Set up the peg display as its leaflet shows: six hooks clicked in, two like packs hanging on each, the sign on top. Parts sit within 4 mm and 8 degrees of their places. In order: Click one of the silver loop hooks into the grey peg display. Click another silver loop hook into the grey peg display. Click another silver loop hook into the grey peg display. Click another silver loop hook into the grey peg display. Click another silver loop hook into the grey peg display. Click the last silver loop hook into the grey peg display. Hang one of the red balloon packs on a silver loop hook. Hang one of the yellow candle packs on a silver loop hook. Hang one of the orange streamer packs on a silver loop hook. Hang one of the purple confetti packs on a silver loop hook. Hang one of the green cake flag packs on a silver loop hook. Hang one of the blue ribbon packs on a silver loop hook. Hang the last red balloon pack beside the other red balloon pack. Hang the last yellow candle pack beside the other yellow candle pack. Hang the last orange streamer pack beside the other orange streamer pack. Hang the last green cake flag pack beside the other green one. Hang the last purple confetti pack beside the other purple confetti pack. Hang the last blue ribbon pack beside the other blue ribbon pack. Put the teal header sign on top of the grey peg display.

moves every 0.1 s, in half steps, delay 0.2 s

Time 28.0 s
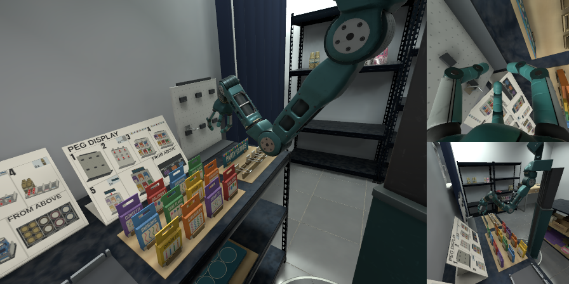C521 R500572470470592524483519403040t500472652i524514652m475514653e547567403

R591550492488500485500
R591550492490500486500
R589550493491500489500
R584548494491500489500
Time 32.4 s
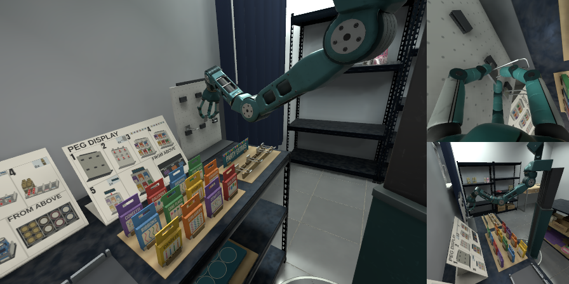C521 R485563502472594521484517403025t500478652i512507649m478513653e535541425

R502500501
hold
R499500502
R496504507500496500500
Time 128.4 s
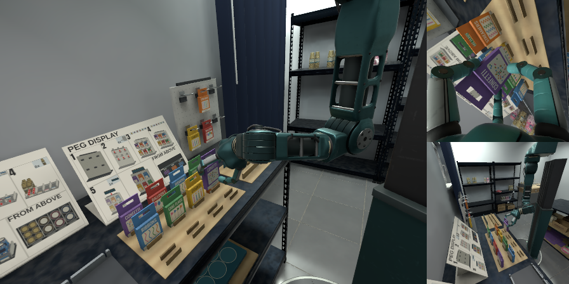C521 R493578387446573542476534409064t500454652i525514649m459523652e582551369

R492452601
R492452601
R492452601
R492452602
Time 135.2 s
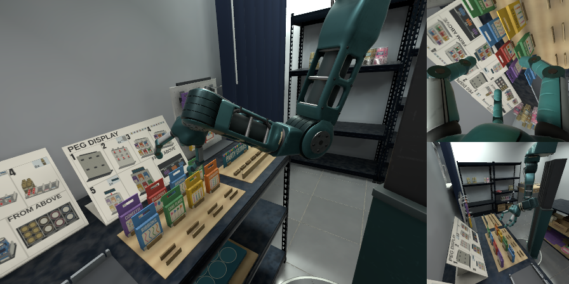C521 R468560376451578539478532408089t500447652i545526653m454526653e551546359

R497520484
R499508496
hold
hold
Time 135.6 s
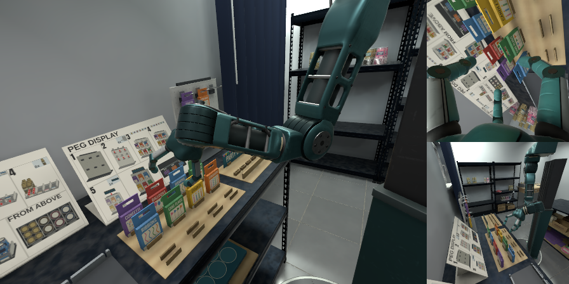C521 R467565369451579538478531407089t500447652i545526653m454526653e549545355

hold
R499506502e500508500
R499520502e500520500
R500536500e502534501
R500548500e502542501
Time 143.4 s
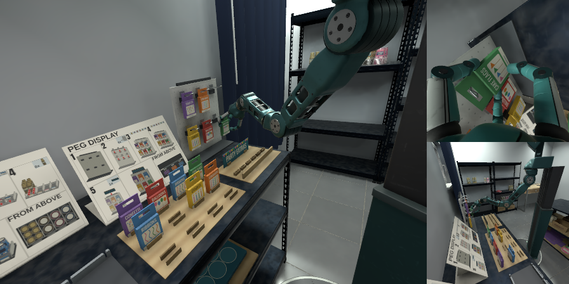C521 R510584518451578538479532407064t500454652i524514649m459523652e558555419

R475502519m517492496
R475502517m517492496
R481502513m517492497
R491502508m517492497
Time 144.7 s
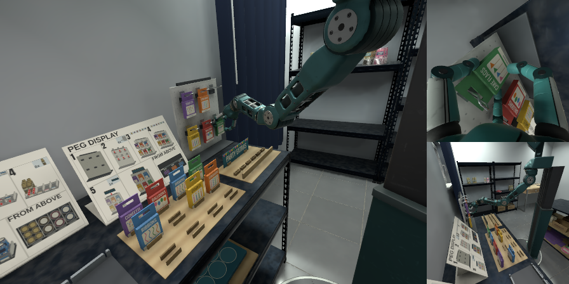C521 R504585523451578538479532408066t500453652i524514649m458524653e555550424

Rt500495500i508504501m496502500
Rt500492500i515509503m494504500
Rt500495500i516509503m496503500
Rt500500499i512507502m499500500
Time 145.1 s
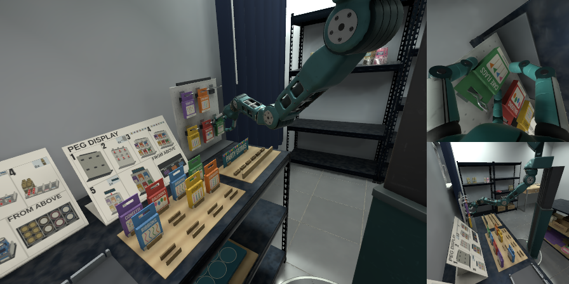C521 R504585523451578538479532408075t500449653i529517650m455526653e555550424

R501500498t500503500i507504501m502499500
R514494490
R530486478m502499500
R547466467
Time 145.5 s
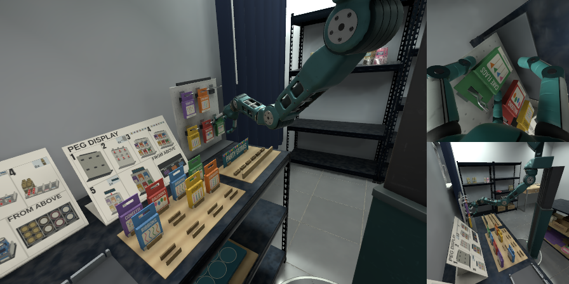C521 R504585523451578538479532408089t500447652i544525653m453527653e555550424

R555450455500498500500
R547444435
R528450415
R502464399
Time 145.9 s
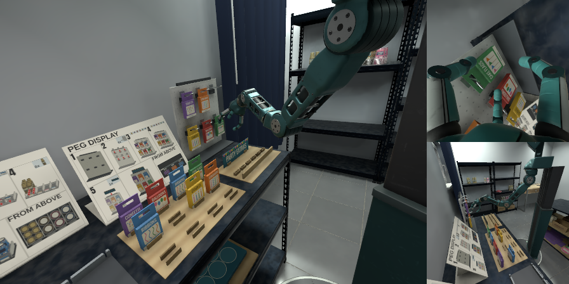C521 R514577515451578538479532408088t500448653i545526653m454526653e560557418

R478480394
R462492393
R455498393
R453502394
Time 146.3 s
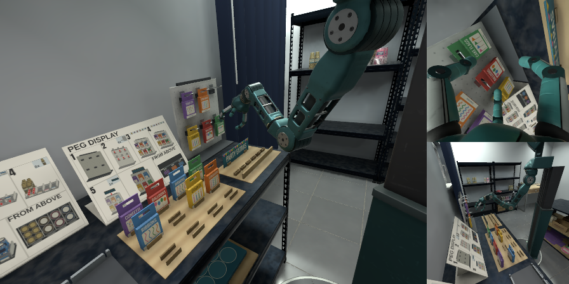C521 R512570491450578538480533408088t500448653i545526653m454526653e562567402

R453502394497500501500
R453500394
R453500394498500499500
R453502394
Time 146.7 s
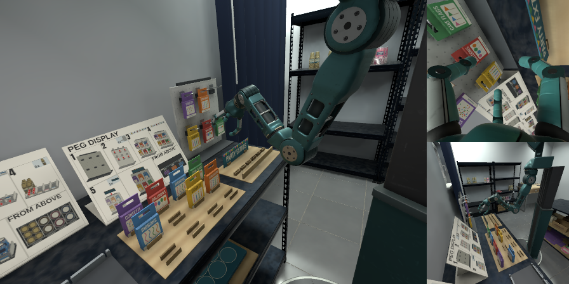C521 R504570471450578538479532408088t500448653i545526653m454526653e561570392

R453502394
R452500396
R452500396
R453502394
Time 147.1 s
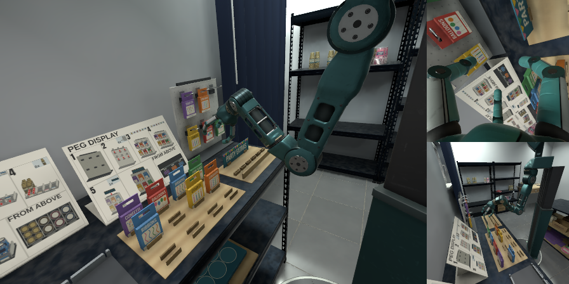C521 R495570449451578538479532408088t500448653i545526653m454526653e561573382

R455502395
R454500396
R454500396498500499500
R452500396
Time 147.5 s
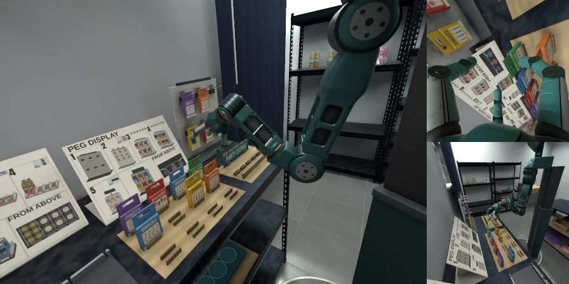C521 R485571427451578538479532408088t500448653i545526653m454526653e559573374

R453500394
R455500395
R454502396
R454502396
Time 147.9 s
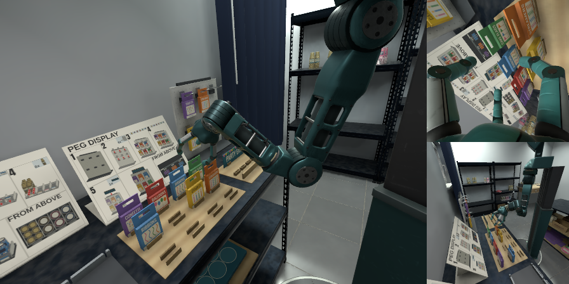C521 R475570405451578539479532408088t500448653i545526653m454526653e553572368

R454500396
R456500397498500499500
R456500397
R455502395
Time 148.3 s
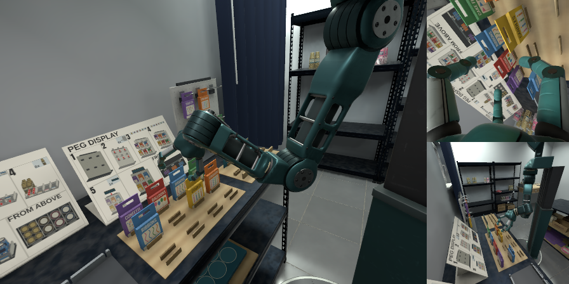C521 R465571383451578539478532408088t500448653i545526653m454526653e544568359

R456506397
R458518404
R463532414
R475556441
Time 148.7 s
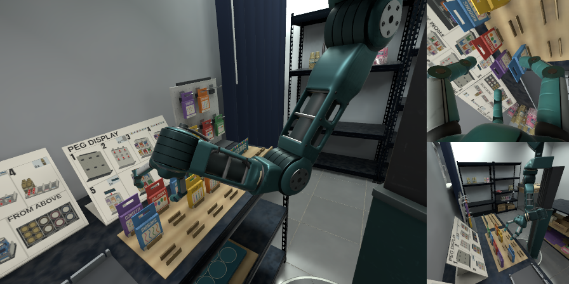C521 R456572361451578539478532408088t500448653i545526653m454526653e535562348

R487572468
R495570490
R499554497
R502530501
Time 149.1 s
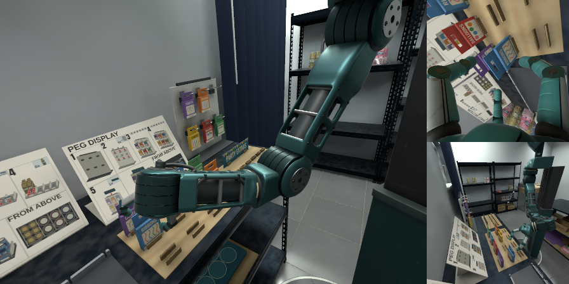C521 R451584350451578539478532408088t500448653i545526653m454526653e532558342

hold
R500500500
hold
R499502502
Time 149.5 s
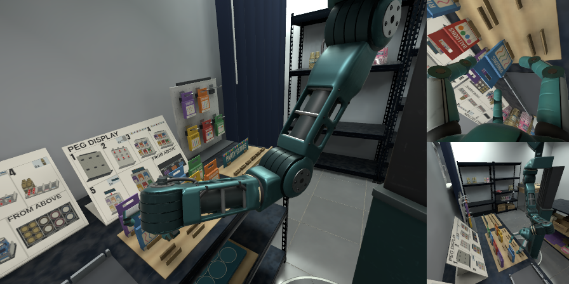C521 R451590349451579538479531408088t500448653i545526653m454526653e533559343

R494516504
R487532508
R484542510500502500500
R486544510t500502500i498499500m502499500
R489538509t500508500i493496500m507496500
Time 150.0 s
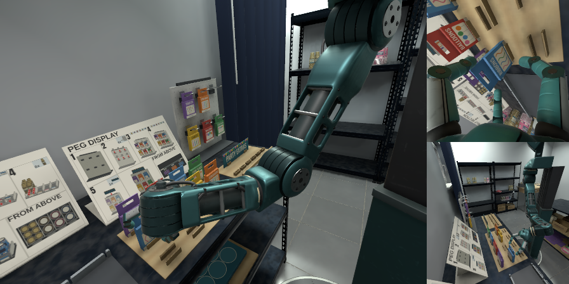C521 R450593350451579538479531407088t500448653i545526653m454526653e532558343

R492530506t500503500i498499500m502499500
R497518503497500501500t500504499i494497499m506497499
Rt500507499i491495498m510494498
Rt500512498i486492497m515491497
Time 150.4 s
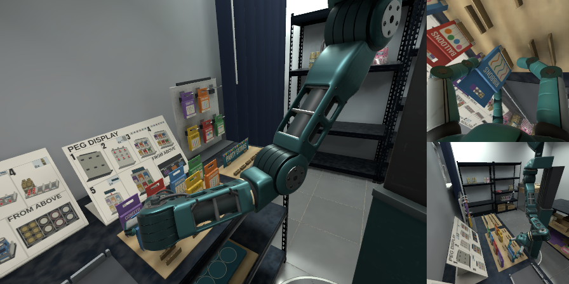C521 R447601352451578538478531408080t500452653i541524653m457525653e530557343

hold
Rt500515498i491495498m516491497
Rt500514498
R500498500
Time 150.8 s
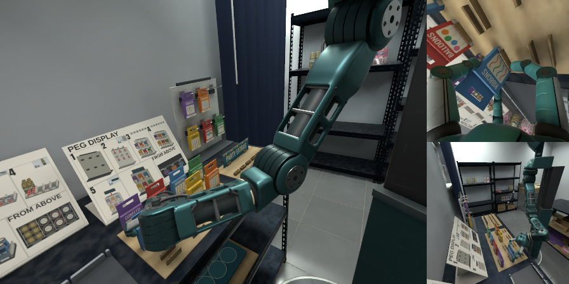C521 R447602352451579538478530407069t500453652i529517650m460523652e531557344

R502484501
R502462501502500501500
R506438508
R511422518
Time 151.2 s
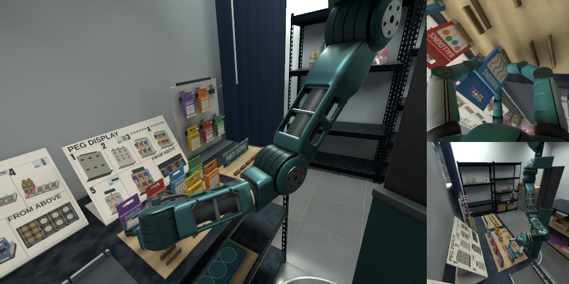C521 R447601352451579538478530407064t500454652i525514649m459523652e531557344

R524426548
R538442578500500500500
R546458597
R547466602
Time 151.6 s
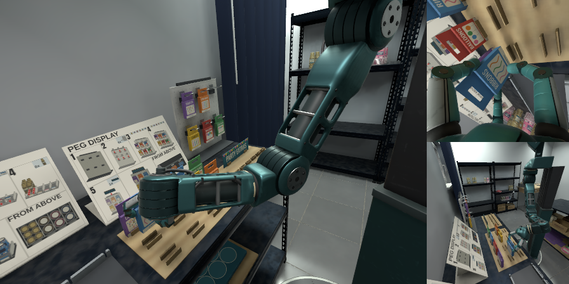C521 R450586357451578538478531408064t500455652i525514649m459523652e533560346

R547470600
R548470598
R547470600
R549470600
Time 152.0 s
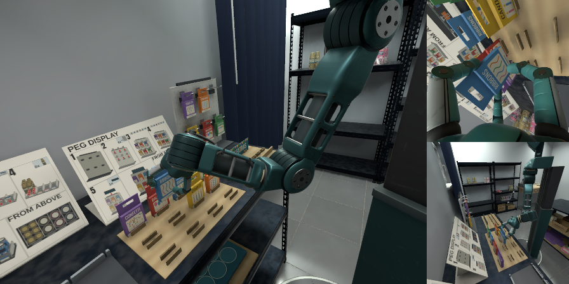C521 R461578380451579537478530407064t500455652i525514649m459523652e543568359

R549472600
R549472600
R547470600
R548470598
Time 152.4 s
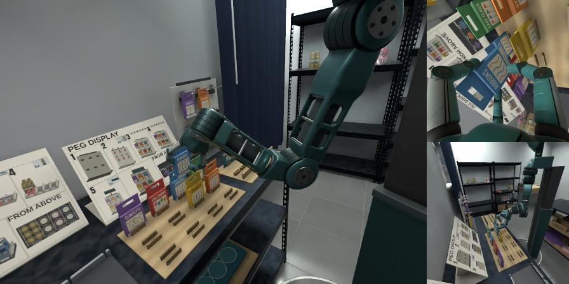C521 R470572399451579537478530407064t500455652i525514649m459523652e548570365

R547470600
R547472600
R547472600
R549470600
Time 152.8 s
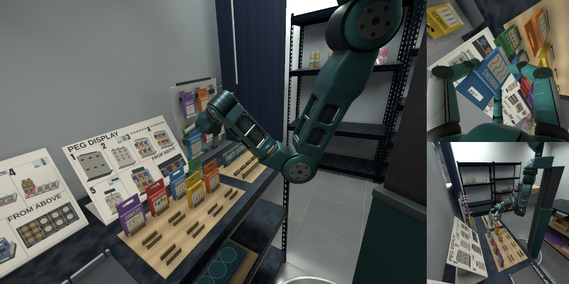C521 R480566420451579537478530407064t500455652i525514649m459523652e552571373

R548470598
R548470598
R547470600
R549470600
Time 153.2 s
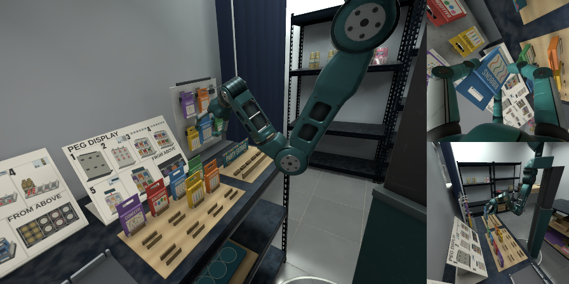C521 R492559444451579537478530407064t500455652i525514649m459523652e552570385

R549470600
R547470600
R547470600
R548470598
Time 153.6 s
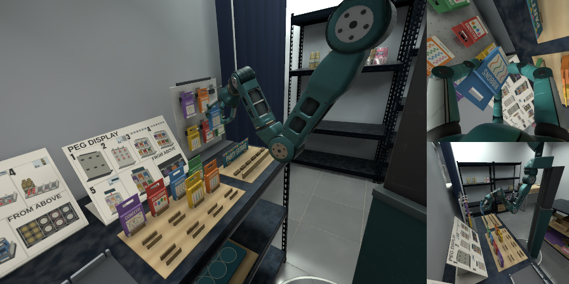C521 R501554462451579537478530407064t500455652i525514649m459523652e552567396

R550470598
R547470600
R545472601
R541472600
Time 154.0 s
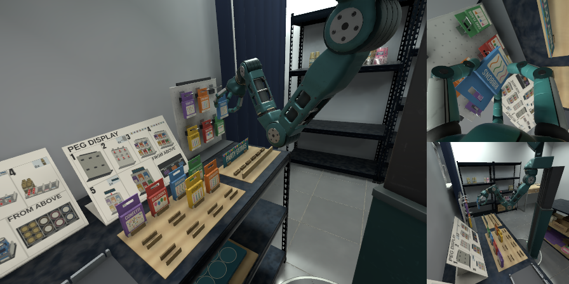C521 R512547486451579537478530407064t500455652i525514649m459523652e556558415

R526474595
R507478587
R486488563
R470496539
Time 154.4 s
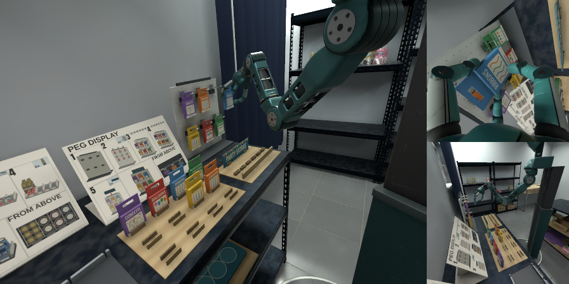C521 R519541507451579537478530407064t500455652i525514649m459523652e558548428

R473500517
R488500504
R498500499
hold
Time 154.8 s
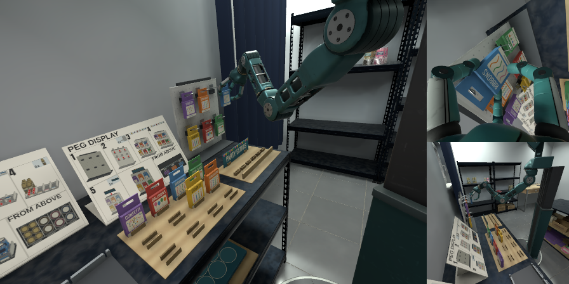C521 R515540515451579537478530407064t500455652i525514649m459523652e556544430

R500500500
R492500506
R483502513500498500500
R478502516
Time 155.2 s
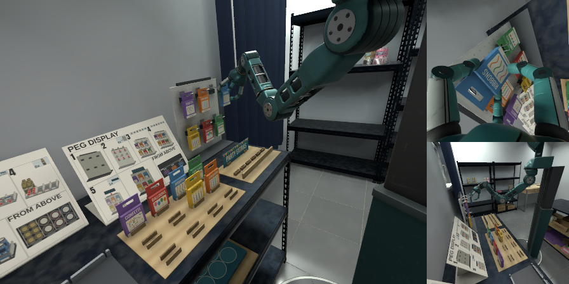C521 R515540515451578538478531408064t500455652i525514649m459523652e556544430

R480504517
R482506515
R483508513
R478506516
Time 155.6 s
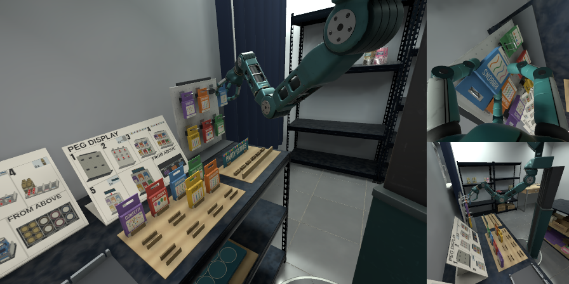C521 R511541518451579537479531407064t500455652i525514649m459523652e554541432

R475502519
R477502518
R480502515
R489500509
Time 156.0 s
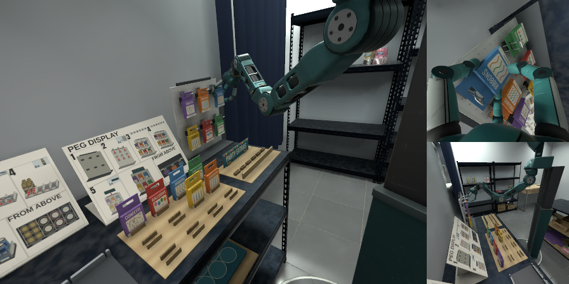C521 R507542521450578537479531407064t500455652i525514649m459523652e552539433

hold
hold
hold
hold
R500502500t500507499m509495499
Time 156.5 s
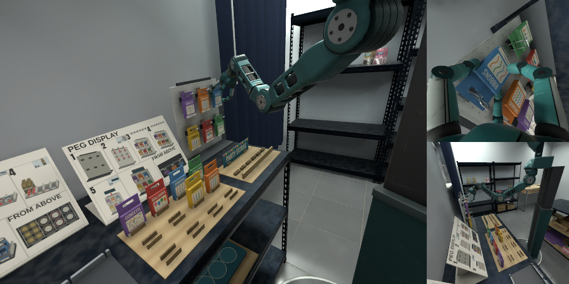C521 R504542523451578537479531407064t500455652i525514649m459523652e551537434

Rt500501500m501500500
R500502500t500499500i501500500m499500500
Rt500498500i502501500m499500500
Rt500498500i503502500m499500500
Rt500498500i503502500m499501500
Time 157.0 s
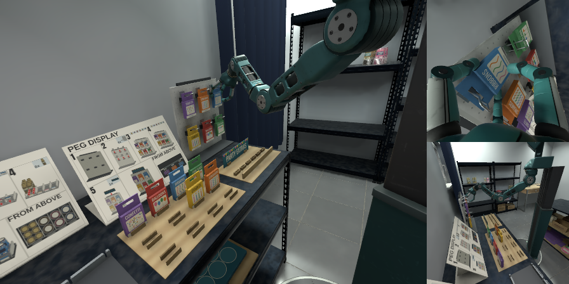C521 R504543523451578538479531407067t500453652i525514649m457525652e551537433

Rt500493500i511507502m494504500
Ri516509503
Rt500497500i515509503m496502500
R503498499t500501500m501500500
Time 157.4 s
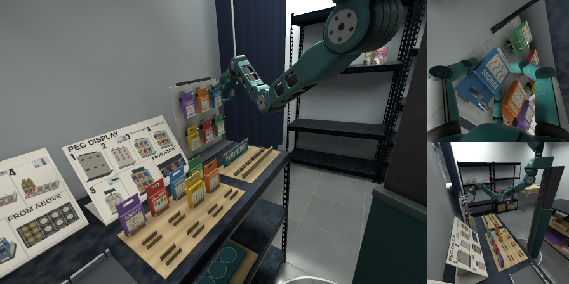C521 R504543523451578538479531407074t500449652i529517650m455526653e551537433

R514494490t500502500m503498500
R528490478i502501500
R549486461
R560486446
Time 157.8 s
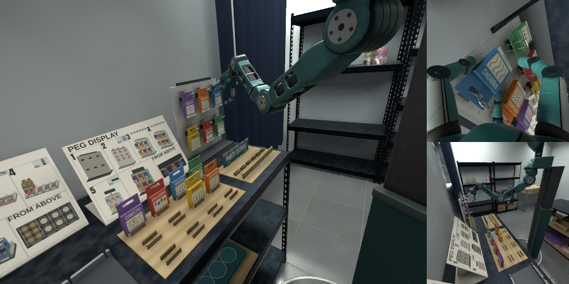C521 R505542523451578538479531407089t500447652i544525653m453527653e551538433

R544496424
R516506406
R483516398
R462524399
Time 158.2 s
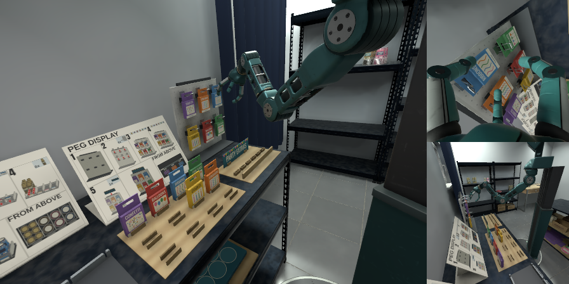C521 R515540512450578538478531408088t500447652i545526653m454526653e556546429

R452528402
R448528403
R447528405
R448528407
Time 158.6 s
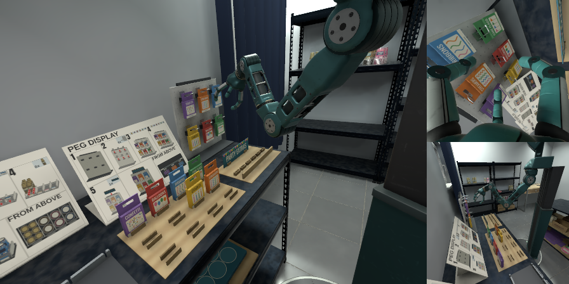C521 R510544490451578538478531408088t500447652i545526653m455526653e553556416

R448526407
R447528407
R447528407
R447528407
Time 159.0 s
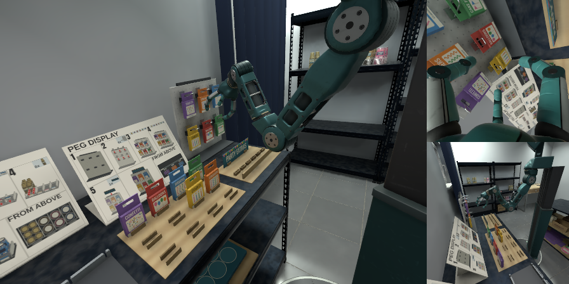C521 R499550470451578538478531408088t500447652i545526653m455526653e549563402

R448526407
R448528407
R448528407
R448528407
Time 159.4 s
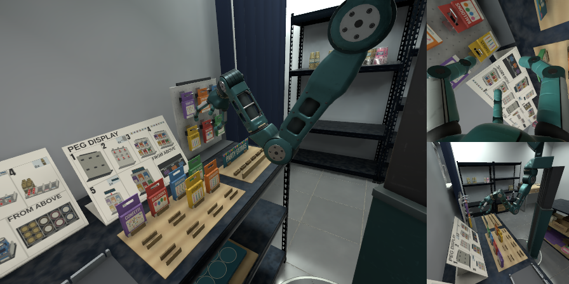C521 R486556448451578538478531408088t500447652i545526653m455526653e547568386

R448526407
R448526407
R448528407
R448528407
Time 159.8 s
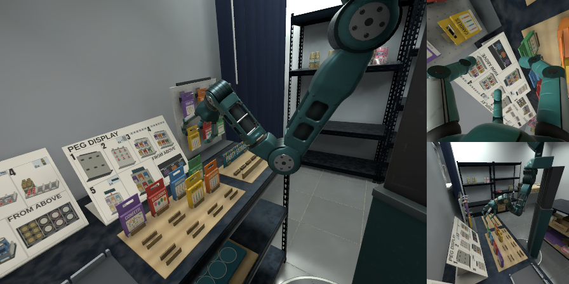C521 R477561431451578538478531408088t500447652i545526653m455526653e545569378

R448526407498500499500
R448526407
R448528407
R448530407
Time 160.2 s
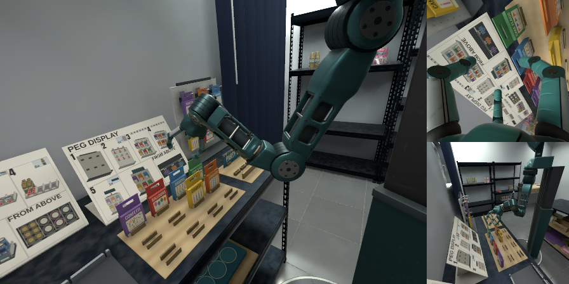C521 R466567411451578538478531408088t500447652i545526653m455526653e542568370

R452534410
R455540418
R466554438
R477564461
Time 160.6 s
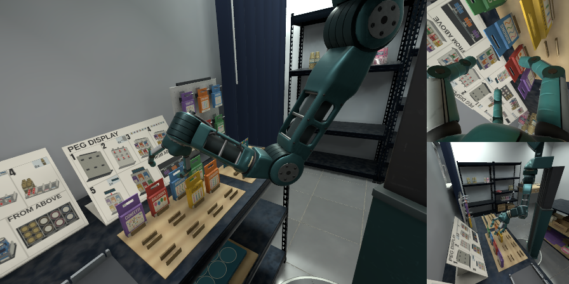C521 R455574392451578538478531408088t500447652i545526653m455526653e537565362

R490560480
R498548493
R500528500
hold
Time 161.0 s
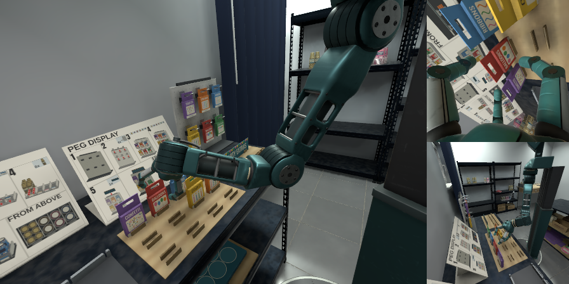C521 R449586382451578538478531408088t500447652i545526653m455526653e536564358

R500500500
hold
R500502500
R494516504
R489532509501500498500
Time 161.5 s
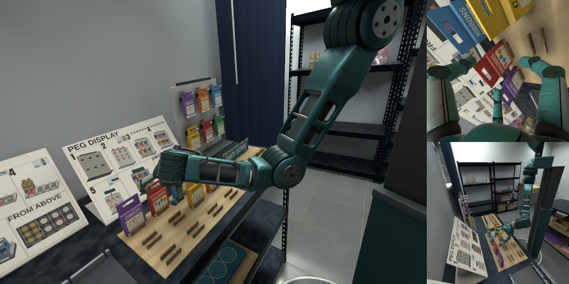C521 R449589382451579538478531407088t500447652i545526653m455526653e537564358

R486542510
R486544510t500502500i498499500m502499500
R489540509t500508500i493496500m507496500
R494532506t500504500i499499500m502499500
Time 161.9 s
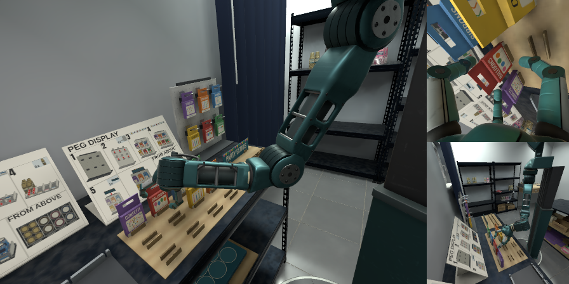C521 R447595383452579538479531407088t500447652i545526653m455526653e536564358

R497518503t500504499i494497499m506497499
Rt500507499i490494498m511494498
Rt500511498i486492497m516491497
Rm514492498
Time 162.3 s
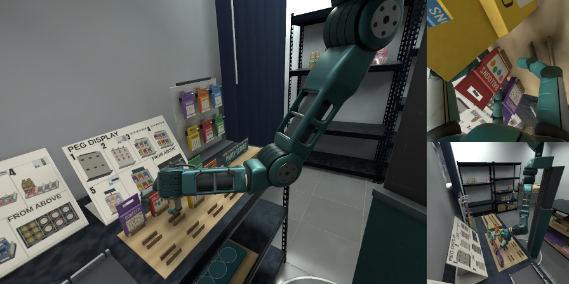C521 R446602385451579538479531407080t500452652i541524652m457525652e535563359

Rt500514498i491495498m516491497
Rt500514498
R502498501
R502484501
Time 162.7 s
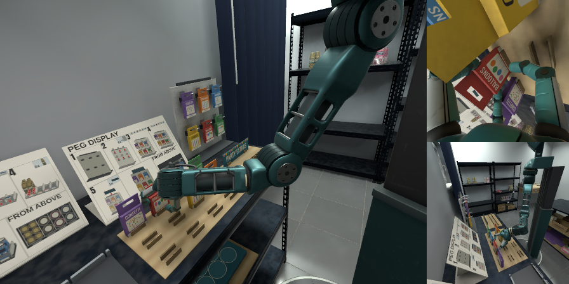C521 R446602385451579538479531407066t500453652i526515649m460523652e535563359

R502464501
R500438500
R500420500
R500404500
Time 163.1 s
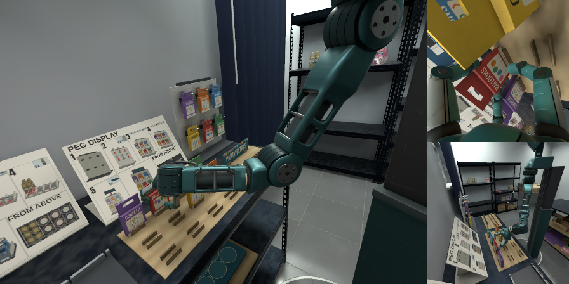C521 R446597385452579538479531407064t500454652i524514649m460523652e534563359

R501396503
R511398518
R521410539
R538442565
